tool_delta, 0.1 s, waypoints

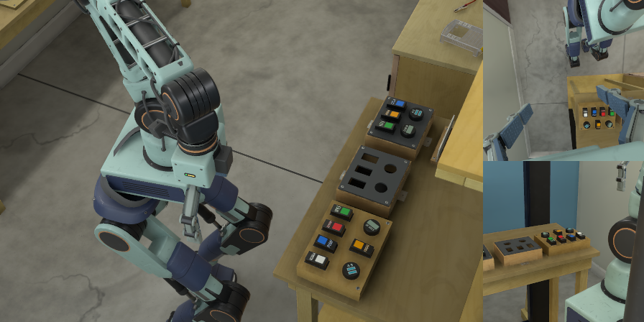R -143 897 642, -4 100 1, 29 0 96, 138. Camera 1165, -7 77 64, 100 9 0

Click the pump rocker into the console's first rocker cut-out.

R500500500500500500460
